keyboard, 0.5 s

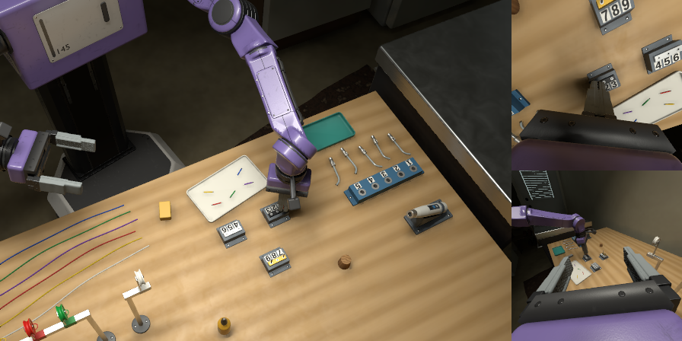R -286 896 541, 99 15 -8, -6 -12 -99, 94. L 126 1146 600, -2 99 -11, -99 0 14, 1. Camera 1199, 4 86 52, 100 -5 0

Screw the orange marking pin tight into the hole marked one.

L> w1 q16 z10
